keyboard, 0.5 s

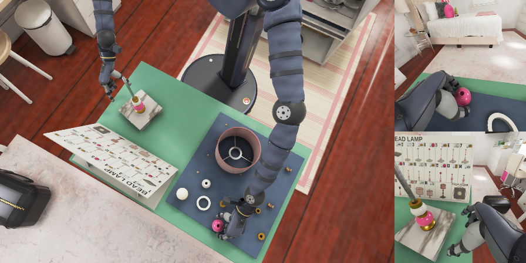R -334 1012 502, 44 82 -37, -64 0 -77, 59, tips 15 -4 125, 15 97 125, 6 43 75, -10 41 66, -22 39 59. L 89 1048 -56, -50 87 0, 0 0 100, 30, tips 15 -15 125, 15 -77 126, 7 -43 74, -10 -40 66, -22 -39 60. Base. Camera 1081, 0 95 30, 100 0 0

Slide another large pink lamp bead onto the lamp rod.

R> x1 L> r1 x20 thumb 1 -12 -2 index 1 13 -2 middle 0 0 -3 ring 0 0 -3 little 0 0 -2
